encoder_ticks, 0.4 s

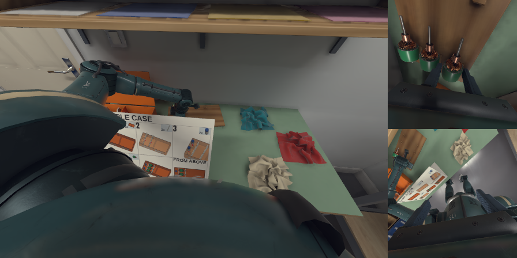R joints 159 4 -106 71 -22 105 -113, 287 24 602, 0 0 -100, 0 -100 0, 110. L joints 76 57 -106 90 61 -76 -5, 456 425 38, 3 40 -92, -74 -61 -29, 49. Torso joints 469. Base. Head 35 50. Camera 92 44 573, 53 37 -77, 57 -82 0
3854,2098,844,2861,1792,3248,759,110,2908,2702,838,3073,2737,1186,1996,49,469,0,0,2048,2447,2617

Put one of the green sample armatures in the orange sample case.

3854,2098,844,2861,1792,3248,759,110,2907,2700,838,3072,2736,1187,1996,9,469,0,0,2048,2446,2617
